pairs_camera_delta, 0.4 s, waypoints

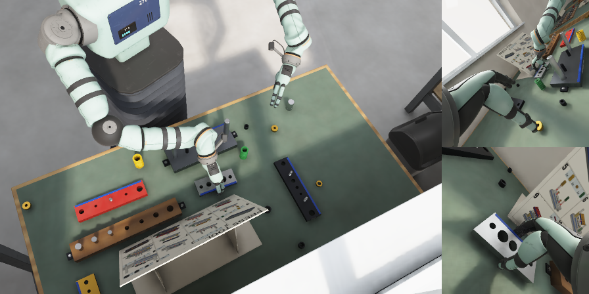R -17 124 1298, -4 45 89, 37 84 -40, 60, tips 13 3 105, 20 76 106, 6 74 106. L 186 -179 1291, -25 69 68, 17 -66 73, 81, tips 13 10 103, 18 -89 104, 3 -90 105. Base. Camera 1229, 4 -45 -89

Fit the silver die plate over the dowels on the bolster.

R: grip=-6 thumb thumb_x=+0 thumb_y=+3 thumb_z=+0 index index_x=+0 index_y=-7 index_z=+0 middle middle_x=+0 middle_y=-5 middle_z=-1 | L: position x=+0 y=+0 z=+0
